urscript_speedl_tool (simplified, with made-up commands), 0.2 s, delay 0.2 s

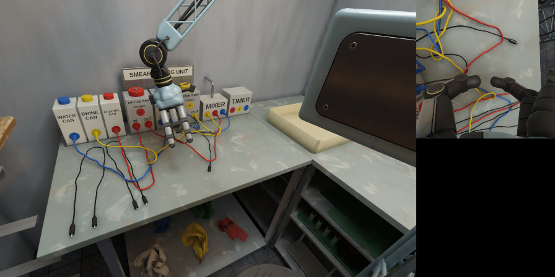R -88 401 646, 26 97 -3, 21 -9 -97, 18, tips 0 -22 158, 30 124 158, 0 20 160, -30 125 157. Camera 1332, 4 56 83, 100 -7 0

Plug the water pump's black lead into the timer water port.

speedl(in_tool([0.059, 0.050, 0.034, -0.27, -0.18, 1.31]), a=5)
rq_move(225)
set_thumb([0.000, 0.000, 0.000])
set_index([0.000, 0.000, 0.000])
set_middle([0.000, 0.000, 0.000])
set_ring([0.000, 0.000, 0.000])
